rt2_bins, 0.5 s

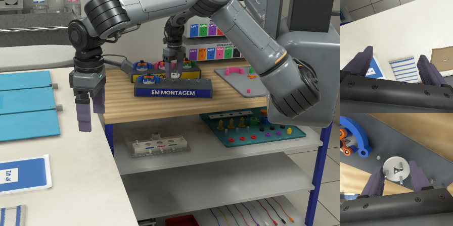R 472 -522 94, 0 0 -100, -69 -73 0, 53. L 529 414 306, 0 0 -100, 0 100 0, 94. Base. Camera 190 1344 770, 14 -90 -42, -99 -17 2

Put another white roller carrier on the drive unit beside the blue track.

0 128 128 106 128 128 128 71 128 128 128 128 128 128 0 128 128 128
